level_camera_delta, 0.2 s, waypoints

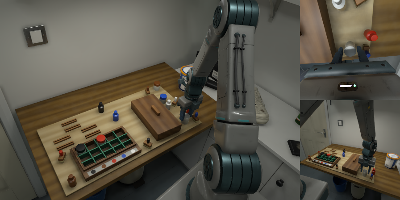R 235 735 758, 0 100 0, 83 0 56, 44. Base. Camera 787, 6 65 76, 100 -9 0

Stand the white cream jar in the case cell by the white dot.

R500500500500500500484 B500500500
